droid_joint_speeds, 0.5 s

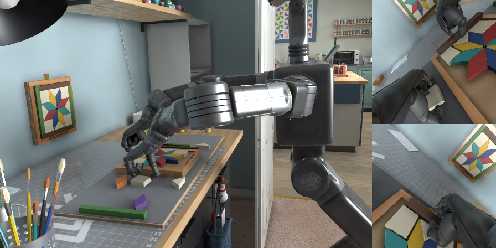R joints 90 3 -93 69 54 -71 71, 596 75 922, 0 2 -100, 100 4 0, 7, tips 18 31 107, 18 61 108, 6 45 63, -10 43 56, -22 42 51. L joints 102 59 -114 115 52 -53 66, 495 244 896, 0 0 -100, -99 10 0, 36, tips 15 -12 111, 15 -82 113, 6 -44 74, -10 -40 66, -22 -39 59. Torso joints 280. Base. Camera 56 1191 1302, 28 -93 -22, -96 -28 -4

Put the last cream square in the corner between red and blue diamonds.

[-0.01, 0.01, -0.01, 0.05, -0.02, -0.01, 0.04, 1.00, -0.003, -0.001, 0.000, 0.001, -0.002, -0.002, 0.000, 0.000, 0.000, 0.000, 0.000, 0.000, 0.000, 0.000, 0.000, -0.03, -0.01, 0.00, -0.01, -0.04, 0.01, 0.02, 0.73, 0.003, -0.016, -0.010, 0.004, 0.015, -0.011, 0.000, 0.000, 0.000, 0.000, 0.000, 0.000, 0.000, 0.000, 0.000, 0.000, 0.000, 0.000, 0.000]
